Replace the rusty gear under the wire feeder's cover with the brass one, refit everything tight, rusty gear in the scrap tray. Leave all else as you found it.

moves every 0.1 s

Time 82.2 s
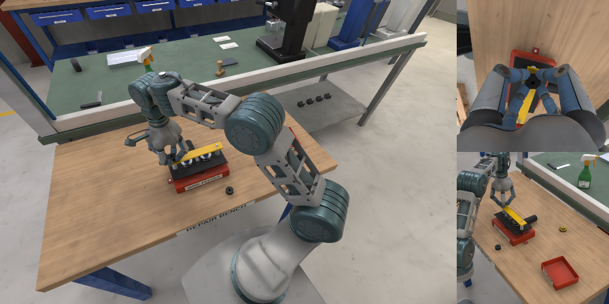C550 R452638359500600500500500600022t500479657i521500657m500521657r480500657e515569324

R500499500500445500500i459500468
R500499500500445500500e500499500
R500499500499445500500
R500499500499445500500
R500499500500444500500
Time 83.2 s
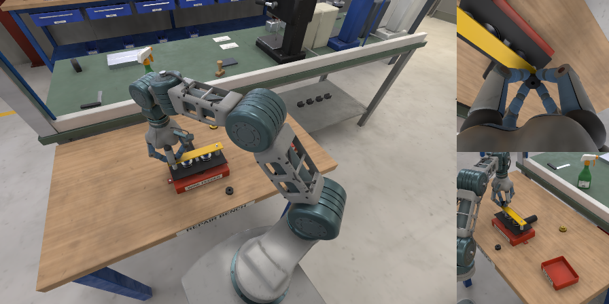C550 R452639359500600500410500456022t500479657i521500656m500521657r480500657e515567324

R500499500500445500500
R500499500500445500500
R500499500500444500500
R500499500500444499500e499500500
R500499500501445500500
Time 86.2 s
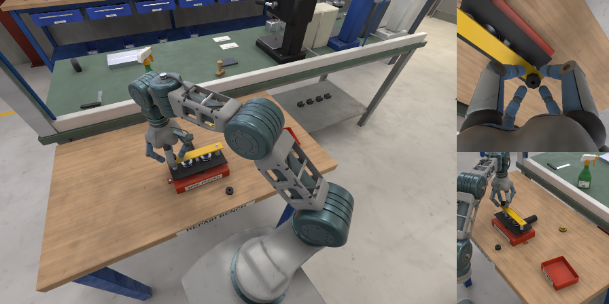C550 R452638359500600500403500476044t500468658i532500658m500531657r469500657e515571323

R500500500499555500500
R500500501500555500500
R500500500500555500500
R500500499500555500500e498503500
R500500500500555500500
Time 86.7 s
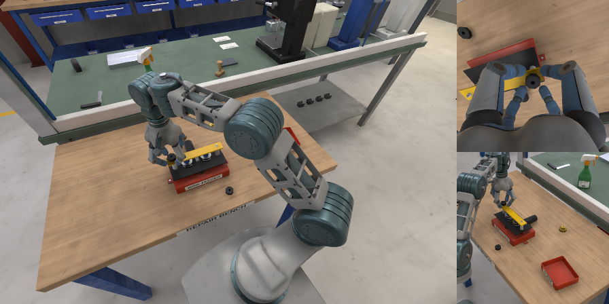C550 R452638359500600500422500562044t500468658i532500658m500531657r469500657e515571323

R500500500500555500500
R500500500500555500500
R500500501500555500500
R500500501500555500500
R500500500500555501500
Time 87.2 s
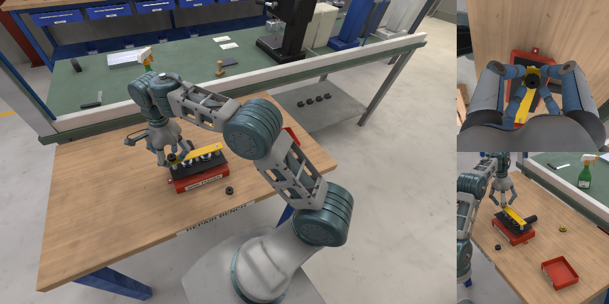C550 R452638359500600500522500598044t500468658i532500658m500531657r469500657e514572323

R500500500500555501500
R501499500500555500500t500502500i498500500m500499500
R500500500500556500500t500506500i494500500m500495500r504500500
R500500500500555500500
R500500500500543500500t500506499i494500499m500495500r504500500
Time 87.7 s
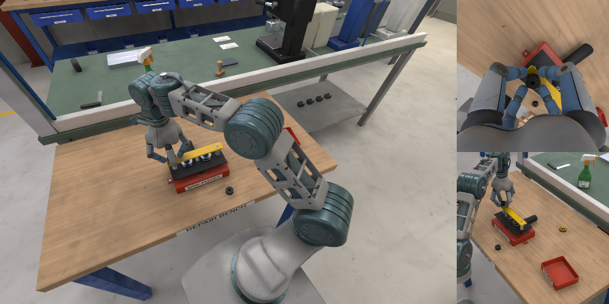C550 R452638359500600500594500535035t500473658i527500658m500528657r472500657e515571323

R500500500500525500500t500506499i494500499m500495500r504500500
R500500500500511500500t500506500i494500500m500495500r504500500
Rm500495500r504500500
Rt500499500i501500500m500495500r504500500
R500501500500500500500m500500499r504500500
Rt500509496i488500495m500489495r510500496
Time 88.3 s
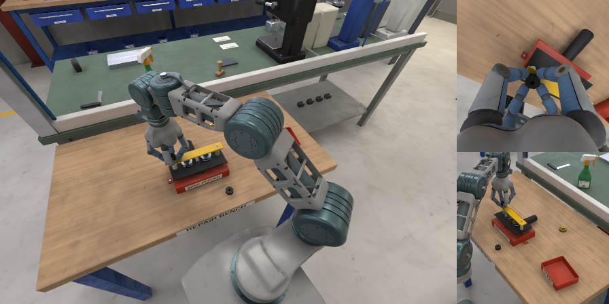C550 R452638359500600500598500519028t500476658i524500658m500523658r476500658e515571323

R500500500t500521490i471500485m500473485r525500486
R500500500500495500500t500525487i465500479m500466479r532500479
R500500500500487500500
R500500500500473500500
R500499500500458500500
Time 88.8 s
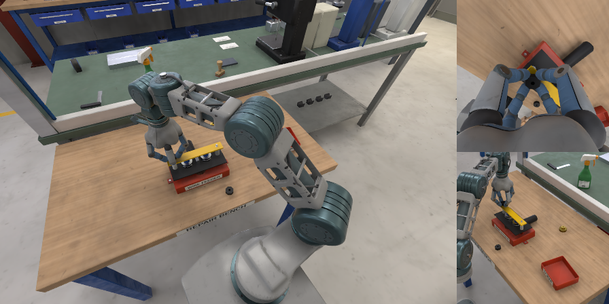C550 R452638359500600500589500546023t500479657i520500657m500521657r479500657e515571323

R501499500500448500500t500524486i465500477m500465477r533500478
R501499500500445500500t500527484i462500473m500461473r537500474
R501499500500445500500t500529482i458500469m500458469r540500471e499500501
R500499500500445500500t500531481i457500467m500457467r541500469
R500499500500445500500
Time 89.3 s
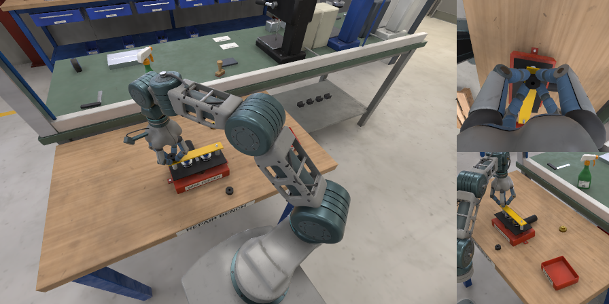C550 R452638359500600500508500600022t500480657i520500657m500521657r479500656e515569324

R500500500500445500500
R500500500500445500500e499500501
R500500500500445500500
R500500500500445500500
R500500501500444499500
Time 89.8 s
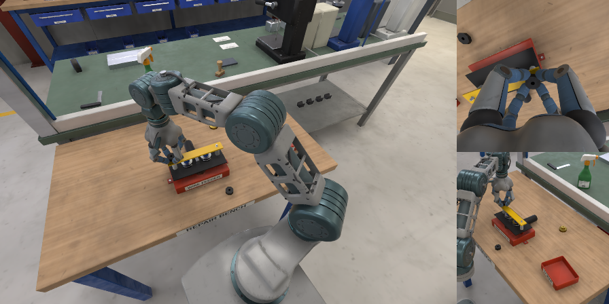C550 R452638359500600500420500560022t500480657i520500657m500521657r479500656e515568324

R500500501500444499500e499500500
R500500500500445500500
R500500500500445500500
R500500500500445500500
R500499500500445500500e500499500
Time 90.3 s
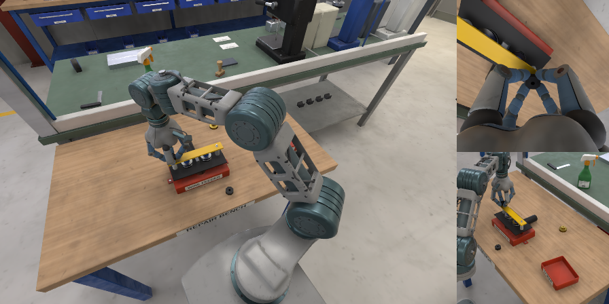C550 R452638359500600500407500463022t500480657i520500657m500521657r479500656e515567325

R500499500500445500500
R500500500500445500500
R499500500500445500500
R500500500500445500500e500500499
R500500500500445501500i457501467m499457467r541501469
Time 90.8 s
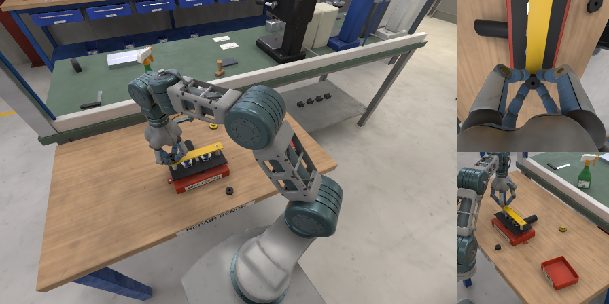C550 R452638359500600500482500402022t500480657i520500657m500521657r479500656e515566325

R500500500500445501500
R500500500500445500500i457501466m499457467r541501469
R500499500501445500500i457501466m499457466r541501469e500501498
R500500500500445500500i457501466m499457466r541501469
R500500500500459500500i457501466m499457466r541501469e500503499
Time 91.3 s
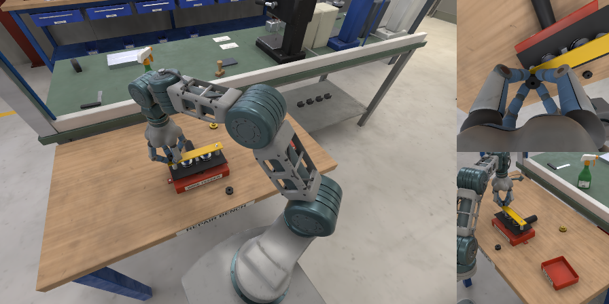C550 R452638359500600500573500432022t500480657i520500657m500521657r479500656e515565325

R500500500500480500500i457501466m499457467r541501469e500508497
Ri457501466m499457467r541501469e501514495
Rt500528483i460501470m498460471r538501473e499516496
Rt500523487i466502478m498466478r531502480e498517496
R499500500500499500500t500515493i477501488m499478488r520501489e496519497
